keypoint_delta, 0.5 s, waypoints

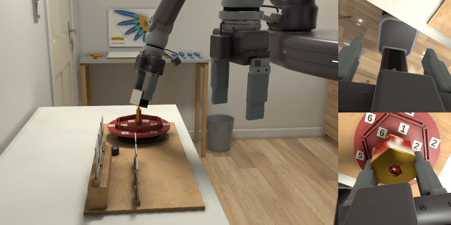R -84 296 1212, -26 95 -20, -59 1 81, 57. L 113 170 635, 0 100 0, -41 0 91, 94. Base. Camera 444, 0 28 96, 100 -1 0

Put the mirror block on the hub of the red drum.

R499518501493499508506499493 L500500500500500500500500500 B500500500
